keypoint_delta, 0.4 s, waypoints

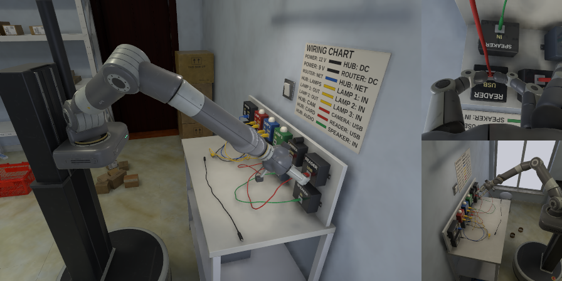R 325 494 698, 79 60 13, -20 4 98, 9, tips 0 -20 158, 30 126 155, 0 13 160, -30 126 155. Camera 671, 0 45 89, 100 1 0

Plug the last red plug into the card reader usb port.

R500501499502499492499500509t500494500i500500500m500505500r500499501
